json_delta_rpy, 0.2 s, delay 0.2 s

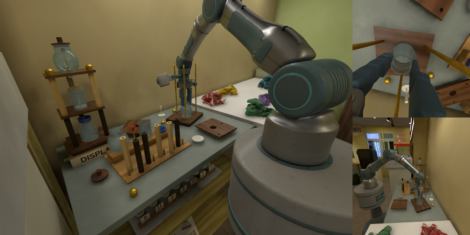R 678 78 114, -2 6 -100, -48 87 6, 44. Base. Camera -227 411 453, 87 -27 -41, -32 -95 -6

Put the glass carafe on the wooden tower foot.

{"arm": {"grip": 0.62}}
